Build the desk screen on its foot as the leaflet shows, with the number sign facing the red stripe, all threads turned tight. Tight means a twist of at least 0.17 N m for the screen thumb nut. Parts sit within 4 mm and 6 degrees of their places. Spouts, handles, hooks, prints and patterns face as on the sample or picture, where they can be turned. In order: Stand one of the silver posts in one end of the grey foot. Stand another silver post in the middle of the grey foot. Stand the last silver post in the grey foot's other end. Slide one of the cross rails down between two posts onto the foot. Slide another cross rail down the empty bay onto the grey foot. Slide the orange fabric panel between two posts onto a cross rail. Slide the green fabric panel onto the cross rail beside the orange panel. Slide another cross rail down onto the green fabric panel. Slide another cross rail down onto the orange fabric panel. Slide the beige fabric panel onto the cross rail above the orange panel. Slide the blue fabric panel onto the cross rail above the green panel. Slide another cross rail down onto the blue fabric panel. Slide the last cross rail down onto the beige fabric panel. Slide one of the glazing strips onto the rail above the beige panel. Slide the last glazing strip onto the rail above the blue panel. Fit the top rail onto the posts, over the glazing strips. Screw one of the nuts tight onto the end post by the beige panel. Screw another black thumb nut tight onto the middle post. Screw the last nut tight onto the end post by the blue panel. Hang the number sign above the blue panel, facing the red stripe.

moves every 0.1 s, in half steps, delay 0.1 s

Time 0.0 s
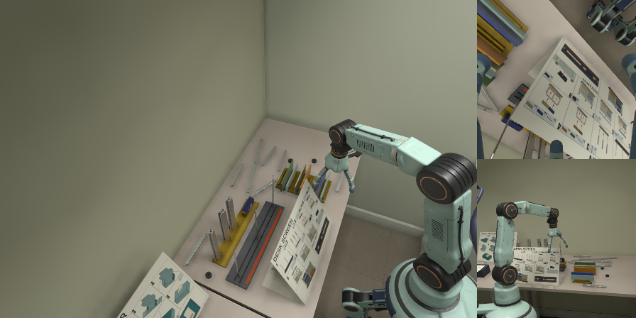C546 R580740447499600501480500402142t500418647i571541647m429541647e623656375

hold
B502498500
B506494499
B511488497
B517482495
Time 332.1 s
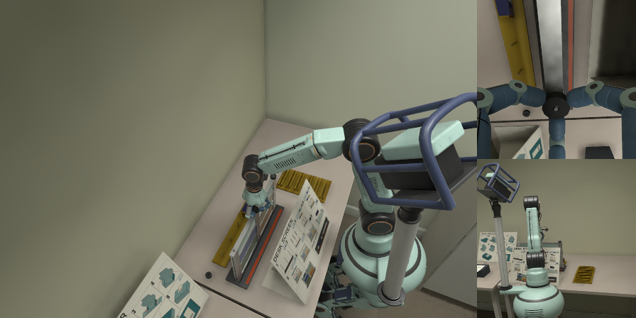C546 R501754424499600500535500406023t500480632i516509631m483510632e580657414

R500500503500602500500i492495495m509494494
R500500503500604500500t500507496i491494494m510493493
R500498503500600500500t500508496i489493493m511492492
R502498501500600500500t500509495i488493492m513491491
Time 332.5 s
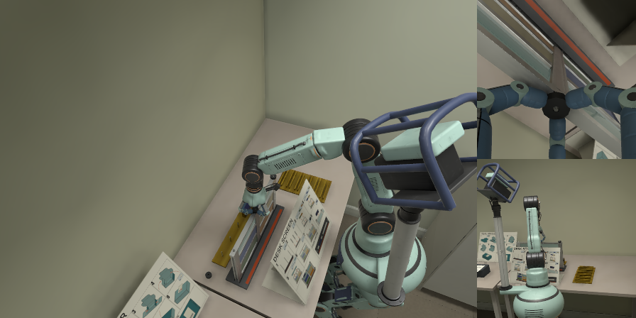C546 R501754424499600500461500408022t500481631i516510631m484511632e580657414

R502498501500598500500
R502500501498584499500i488492491
R502500501498570499500
R502498501500564500500m512491491
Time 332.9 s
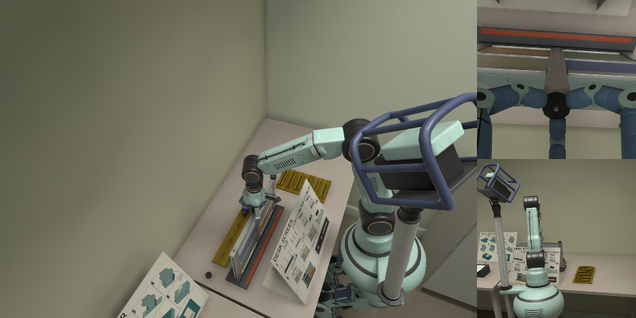C546 R501754424499600500417499444022t500481632i516510631m484511632e580657414

R502498501500564500500
R502500501500562500500
R502498501500562500500
R502498501500562500500
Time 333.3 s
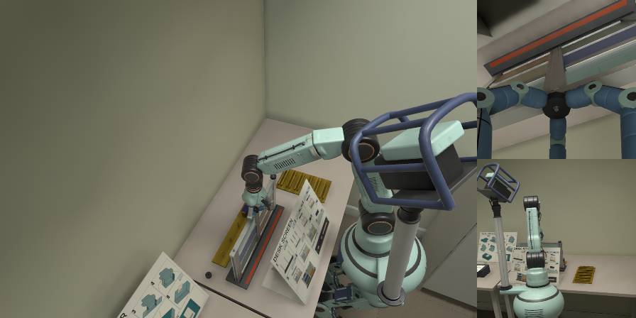C546 R501754424500600500401500488022t500481632i516509631m484511632e580657414

R502498501499562502500
R502498501499562502500
R502498501500558500500
R500500500500544500500i486494490
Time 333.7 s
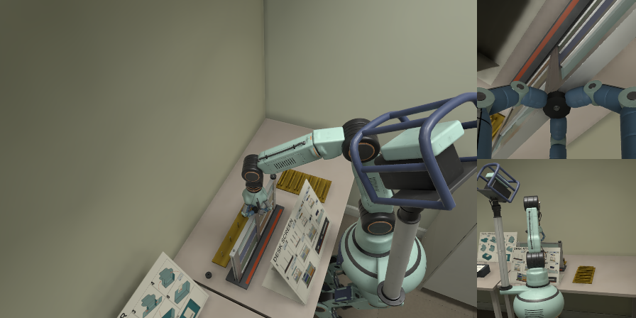C546 R501754424499600499406499534022t500481632i517509632m485511631e580657414

R500500500500530500500
R500498500500524500500
R500500500500490500500t500509494i485495491m509489492
hold
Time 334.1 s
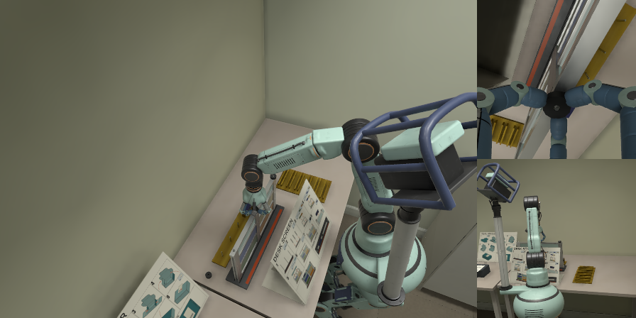C546 R501754424500600499415500552022t500481632i517508632m485511631e580657414

hold
hold
hold
R502500501500508500500t500511492i484493488m514489488
R502500501500516500500t500512492i483492488m515488488
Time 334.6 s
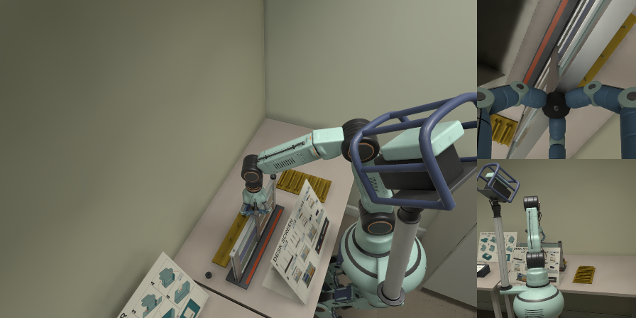C546 R501754424500600499412500547022t500481632i516509631m484510631e580657414

R502500501500524500500i482492487
R500500500500530500500i482493487m514487488
R500500500500532500500
R500500500500532500500
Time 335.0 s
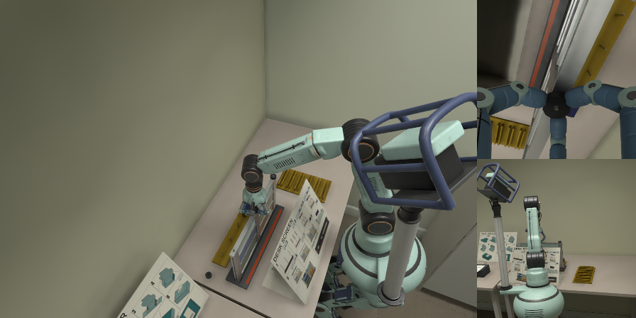C546 R501754424500600499423500564022t500481632i517508631m485511631e579657414

R500500500502526501500
R500500500502516501500
R500500500500512500500
R500500500500512500500
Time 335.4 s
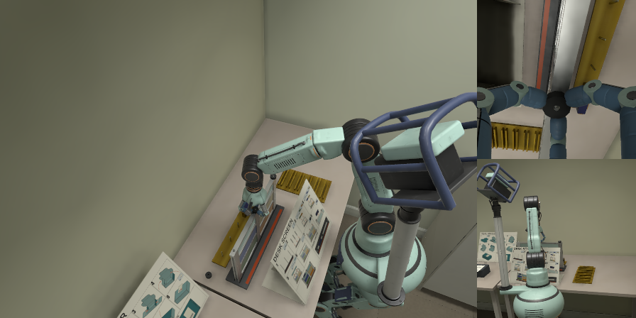C546 R501754424500600499433500574022t500481632i517508631m485511631e580657414

R500500500500512500500
R500500500500512500500i481494487m512486488
R500500500500512500500
R500500500500498500500
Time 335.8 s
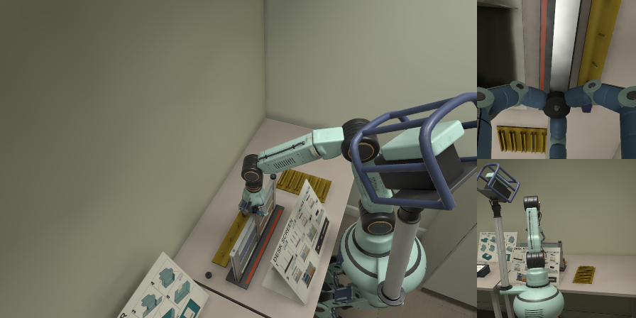C546 R501754424500600499439501579022t500481632i517508631m485511631e580657414

hold
hold
hold
hold
R500500500500508500500
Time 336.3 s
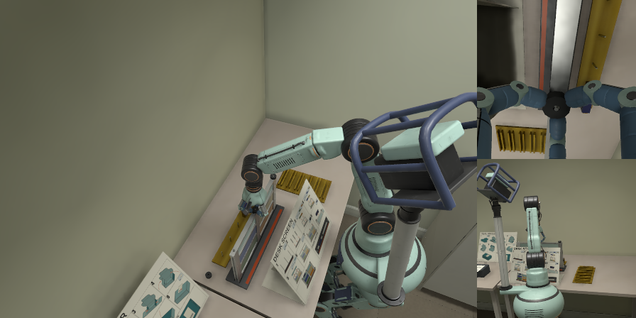C546 R501754424500600499437501577022t500481632i517508631m485510631e579657414

R500500500500516500500
R500500500500526500500t500513491i481495487m512486489
R500500500500498500500
hold
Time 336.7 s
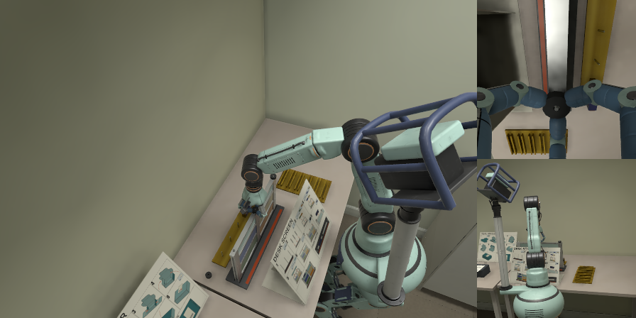C546 R501754424500600499442501582022t500481632i516509631m484510631e579657414

hold
hold
hold
R502500501500510500500
R502500501500518500500
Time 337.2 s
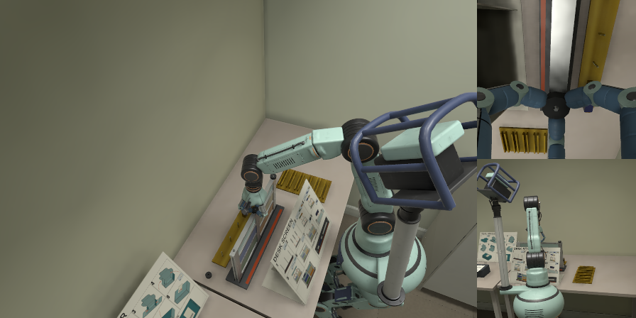C546 R501754424500600499442501581022t500481632i516509631m484510631e579657414

R500500500500524500500
R500500500500528500500
R500500500500496500500
hold
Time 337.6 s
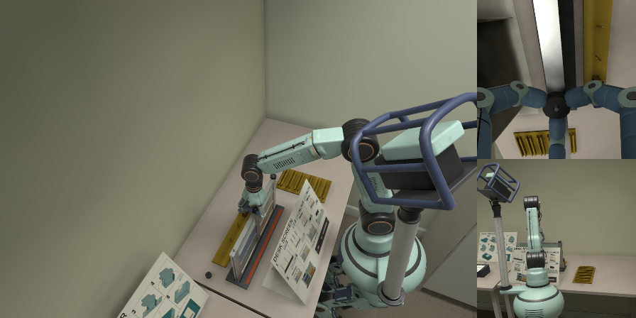C546 R501754424500600499449501586021t500481632i516509631m484510631e579657414

hold
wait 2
R502500501502500501500t500510493i486495491m511491492
R502500501502496501500t500503498i495498498m504496498
R502500501502482501500t500499500i501500500m499500500
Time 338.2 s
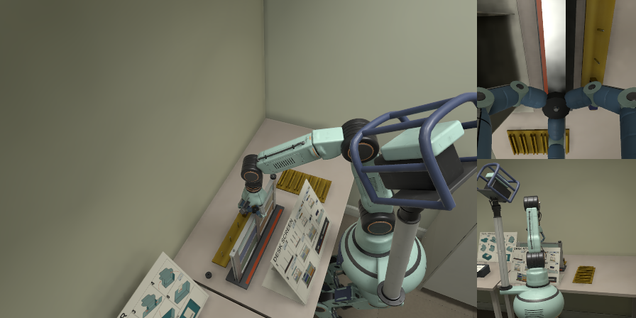C546 R501754424499600500446500584022t500481632i516509631m483509632e580657414

R502500501500464500500t500497500i503502500m497501500
R503500500500440500500t500495500i504502500m496502500
R500500500500420500500
R500500500500410500500t500498500
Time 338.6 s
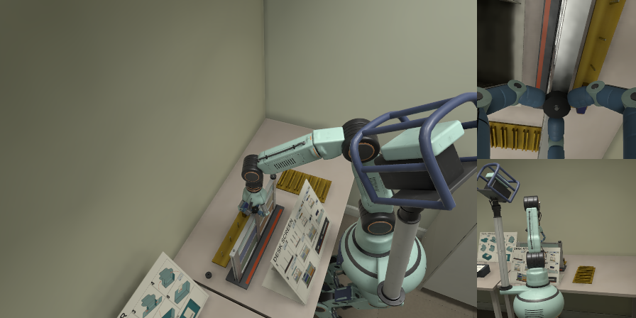C546 R501754424499600500421499561029t500477632i519512632m481511632e580657414

R500500500500414500500
R500500500500448500500i501501500m499501500
hold
R500500500500498500500t500499501i501501501
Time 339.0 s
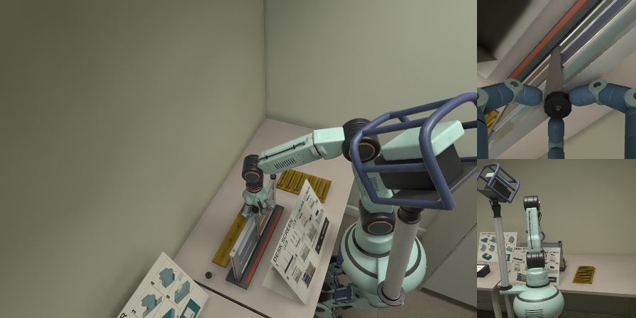C546 R501754424499600500401499516032t500476632i521512632m479512632e580657414

Rm499501501
Rt500505501i496498501m504498501
R498500499
R498500499500506500500t500505500i495497500
R498500499500520500500t500500499i499499499m501499499
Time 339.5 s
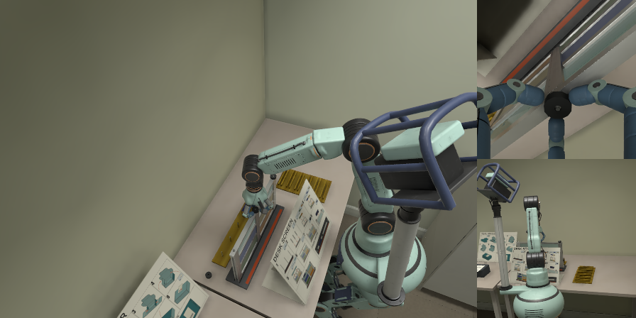C546 R501754424499600500401499517026t500480633i518511633m482511633e580657414

R500500500499538502500t500502498i495497497m505497497
R500500500499562502500t500506496i490495494m510494494
R500500500500580500500t500510494i487493491m513493491
R500500500500580500500i487495491m511493492
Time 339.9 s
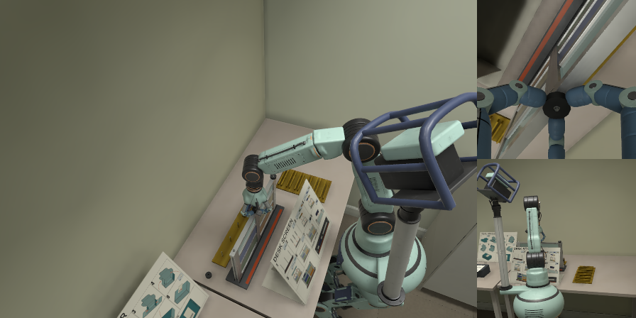C546 R501755424499600500414499550022t500480632i517507632m485510632e580657414

R500500500500570500500i486497491m509491492
R500498500498564499500t500508495i484499491m509488492
R500500500500478500500
Ri483503492m507485492
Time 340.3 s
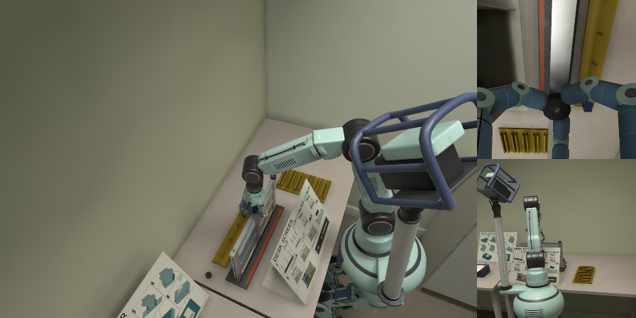C546 R501755424499600499444500583020t500482631i518503631m488514631e580657414

Ri483502492
hold
hold
R502500501500510500500t500510494i482500490m511485489
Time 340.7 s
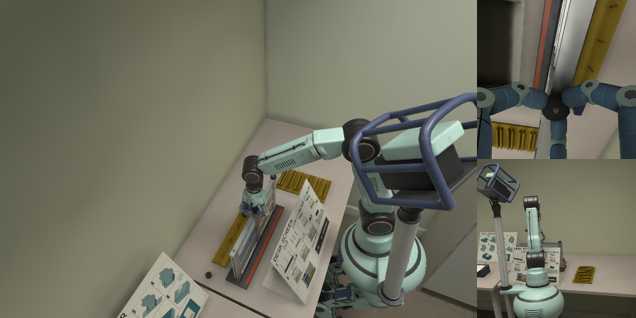C546 R501755424499600500428499570020t500482631i517505631m485511631e580657414

R502500501500518500500t500511494i481499489m513484488
R502500501500526500500i480499488
R503500502500530500500i480500488m513483487
R500500500500494500500t500511493m512482487
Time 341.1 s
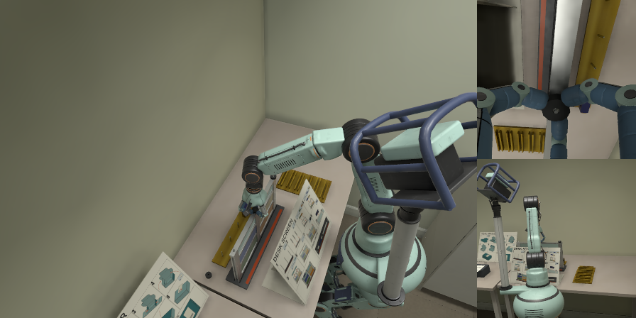C546 R501755424499600500438499579020t500482631i517504631m486512631e580657414

Ri479502488
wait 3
Rt500508495i485500492m510487491
Rt500502499i495500498m503496498
Rt500499500i501501500m499500500
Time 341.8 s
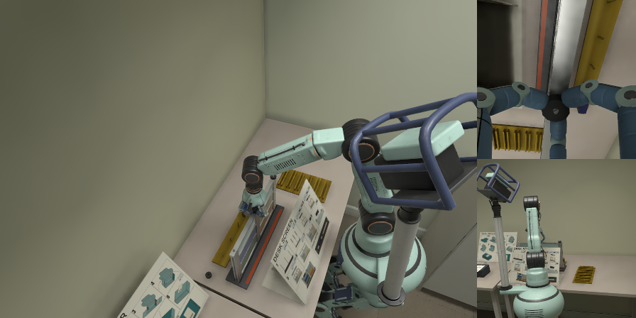C546 R501755424499600500434499575020t500482631i516505631m484512631e580657414

Rt500497500i503502500m498501500
Rt500495500i505504500m496502500
Rt500492502i506507501m492502501
Rt500494501i505507501m493501501
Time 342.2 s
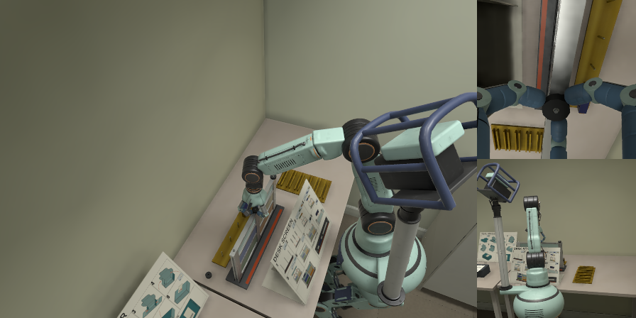C546 R501755424499600500434499575031t500477631i521509631m481514632e580657414

Ri503505501m496500501
Rt500499500
Ri500501500
hold
R500498500
R500496500500498500500m500499500
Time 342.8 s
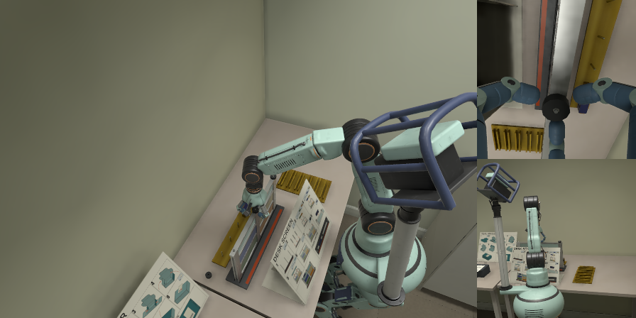C546 R501755424499600500434499575038t500473632i524514632m477514633e580657414

R500486500500494500500
R496472499500486500500
R483458496500478500500
R470454491500470500500
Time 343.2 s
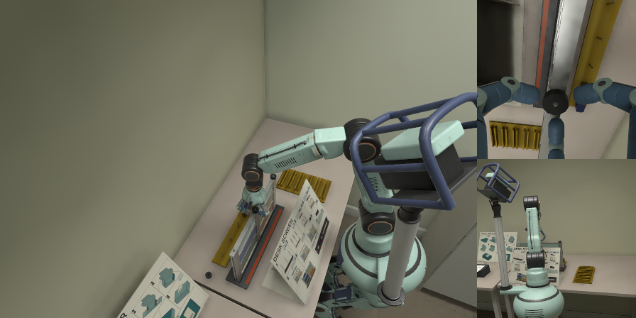C546 R500750424499600500429499570038t500473632i524514632m477513633e581656414

R447464484500466500500
R427476478500464500500
R413492470500464500500
R410506465500464500500
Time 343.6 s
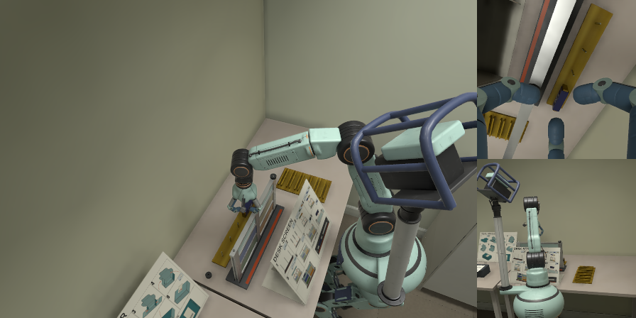C546 R488743420499600500413499550038t500473632i524514632m477513633e570661413

R415522461500466500500
R425536456500466500500
R433550452500464500500
R440558450499464502500
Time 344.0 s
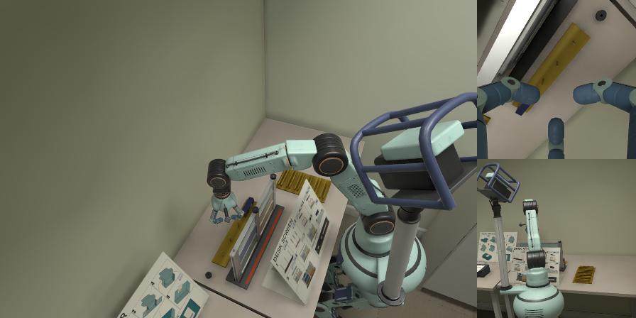C546 R470749411500600500403500525038t500473632i524514632m477513633e553672410

R447566447499464502500
R450572447499464502500
R452578446499464502500
R457582447499464502500
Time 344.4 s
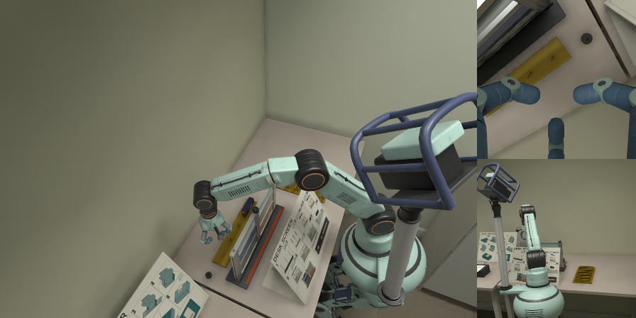C546 R459761401500600500400500501038t500473632i524514632m477513633e544680407

R464584454500466503500
R469586461499466502500
R474588467499464502500
R480590476500464500500
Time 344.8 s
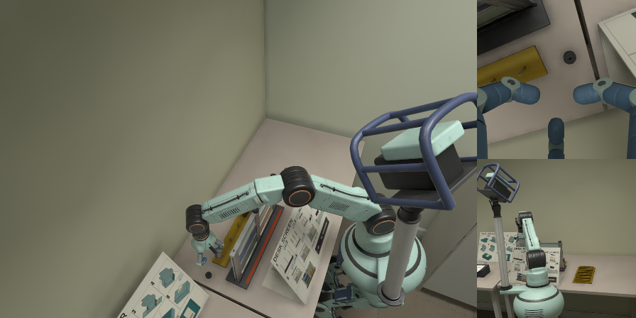C546 R450782390500600499404499471038t500473632i524514632m477513633e532697401

R487590483500466500500
R493584490499470502500
R496564495499476502500
R498542499499484502500
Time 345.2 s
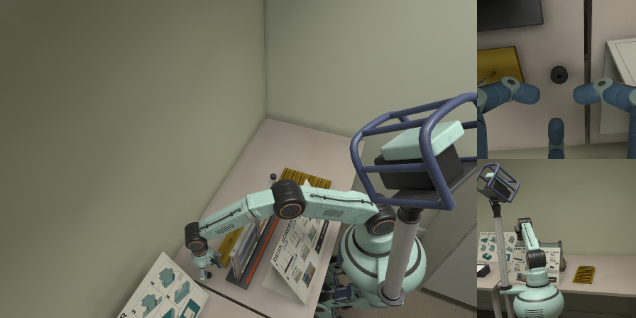C546 R447801387500600499414499449038t500473632i524514632m477513633e527707399

R500520500
R502506501500498500500
R500500500
hold
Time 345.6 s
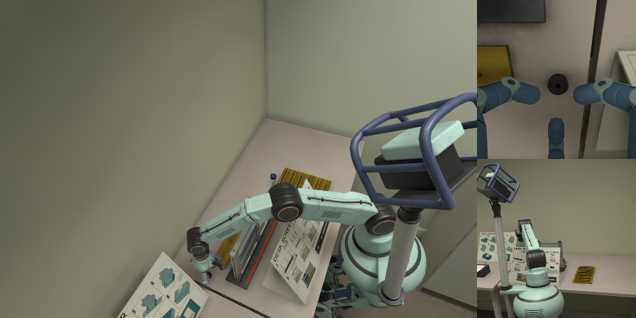C546 R447805387499600499417499444038t500473632i524514632m477513633e526708399

hold
R500502500
R501514498
R500530497
R500538497
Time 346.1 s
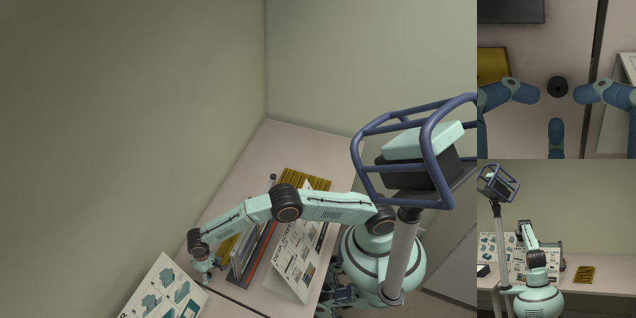C546 R447808386499600499417499444038t500473632i524514632m477513633e525710399

R501540498502498501500
R500536500
R500530500500500500500
R500518500
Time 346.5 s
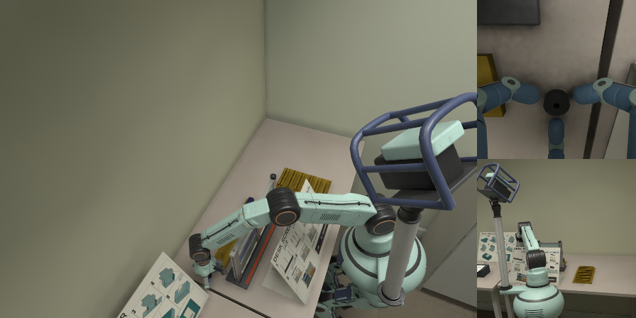C546 R447816386499600500417499444038t500473632i524514632m477513633e524714398

hold
Ri500500501m500501501
hold
Rt500505501i496498501m504498501
hold
Ri496498500m504498500
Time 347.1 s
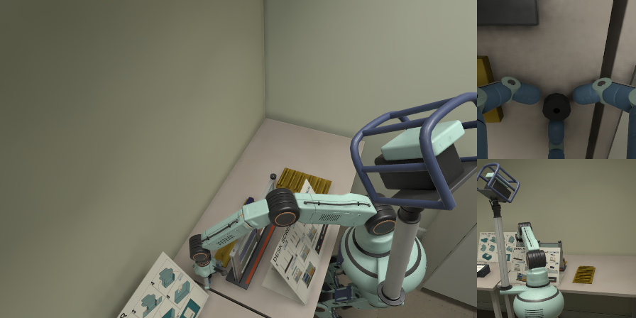C546 R447816386499600499417499444034t500475633i522513632m478512632e524714398

Rt500503500i496498500m504498500
Rt500503500i496497500m504498500
Ri496498500m504498500
Rt500503500i499499500m502499500
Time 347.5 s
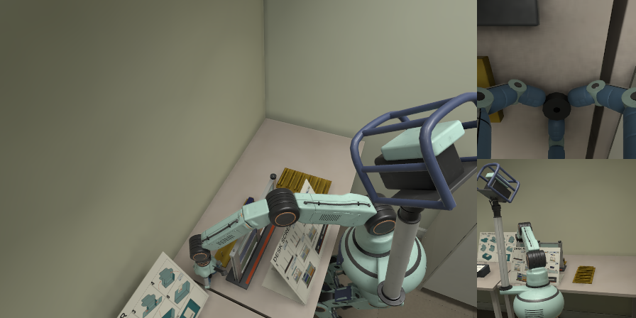C546 R447816386499600499417499444025t500479632i518510632m483510632e524714398

Rt500501499i496498498m504498498
Rt500504497i492496495m508496495
Rt500507495i488493492m511493492
Ri489494493m510494493
hold
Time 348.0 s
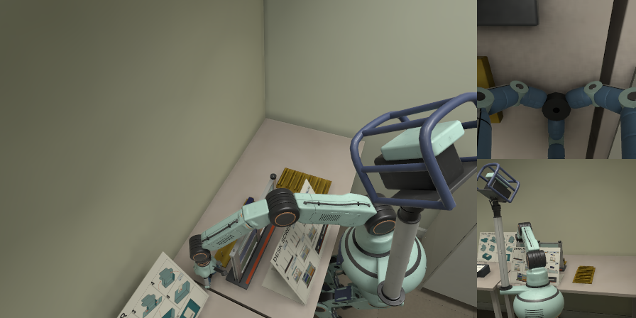C546 R447816386499600499417499444021t500481631i516509631m484508631e524714398

Rt500506497
Ri490494494
hold
R500498500
R500484500
R499464502500498500500
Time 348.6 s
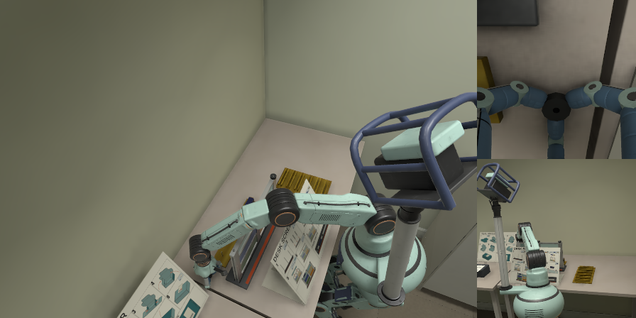C546 R447816386499600499417499444021t500481631i516509631m484508631e524713398

R499438502500496500500
R500420500500494500500
R498404499500492500500
R500400500500494500500
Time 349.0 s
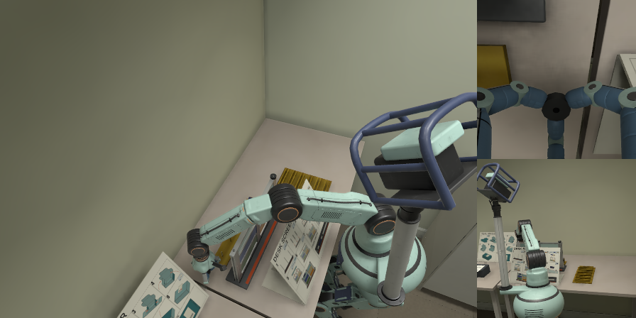C546 R447801386499600499419499441021t500481631i516509631m484508631e527705399

R502398501500492500500
R506398499501490498500
R513398499501486498500
R521402498500482497500
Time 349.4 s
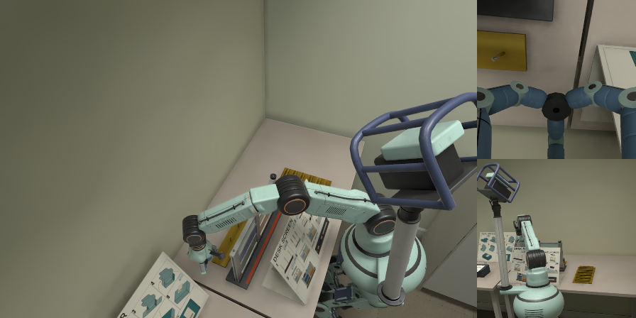C546 R448779386499600500424499436021t500481631i516509631m484508631e533695399

R531404498500476497500
R540408496500472500500
R548414495500468500500m510496495
R556422494500466497500
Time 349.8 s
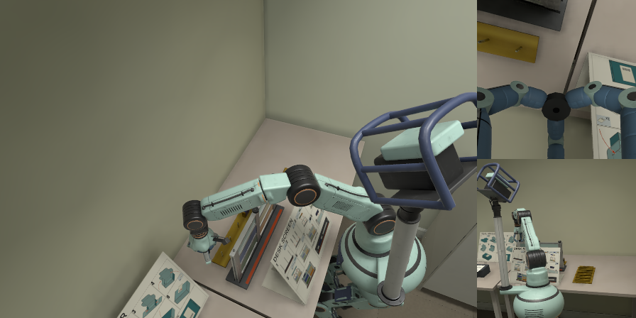C546 R456758385499600499437499422021t500481631i516509631m484508631e542683400

R565432492500466497500
R571446490500468497500
R580472488501470498500
R578500487501472498500
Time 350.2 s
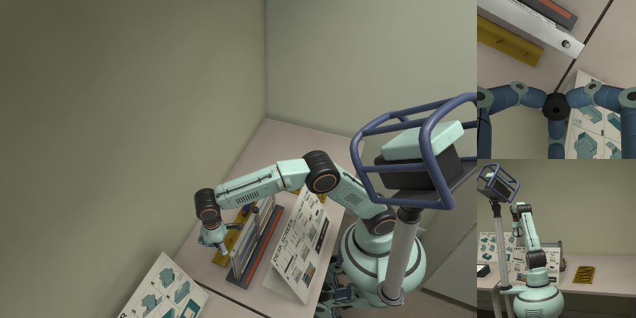C546 R468746384500600499456499410021t500481631i516509631m485509631e552673401

R551522490500478497500
R522530496500486497500
R506522499
R500506500500498500500
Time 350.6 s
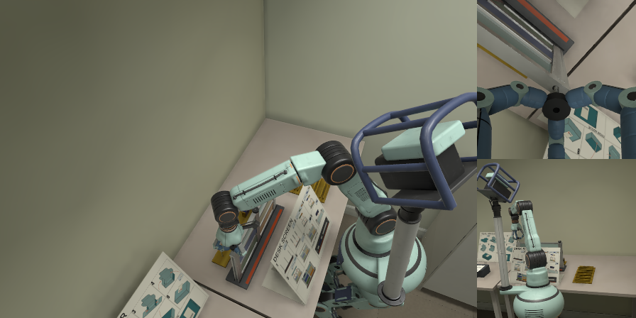C546 R480749382501600500472500404021t500481631i516509631m485509631e561666402

R500500500
hold
hold
hold
hold
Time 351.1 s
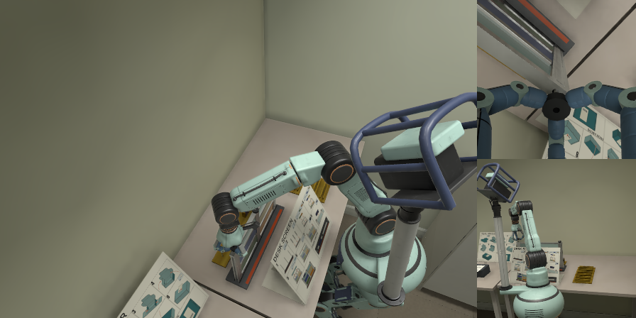C546 R480750382501600500472500404021t500481631i516509631m485509631e561666402

R500502500
hold
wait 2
R500502500
R500506500499500502500
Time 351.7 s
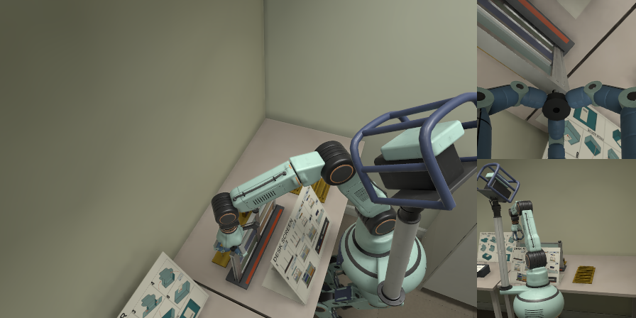C546 R480750382501600500472500404021t500481631i516509631m485509631e560666402

R500510500
R500510500
R500510500
R500510500
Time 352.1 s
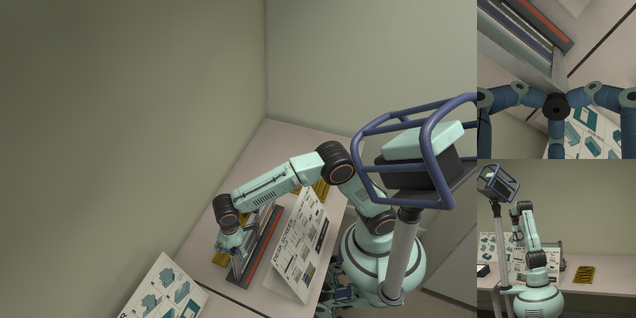C546 R480752382500600499472499404021t500481631i516509631m485509631e560666402

R500512500
R500512500
R500512500
R500500500
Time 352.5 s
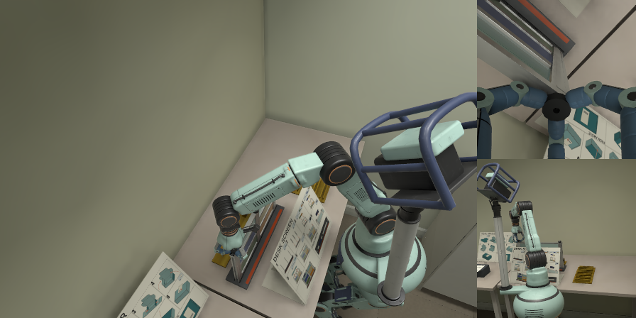C546 R480754382500600499472499404021t500481631i516509631m485509631e560667402

hold
hold
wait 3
R502500501500516503500
R503500502500536503500
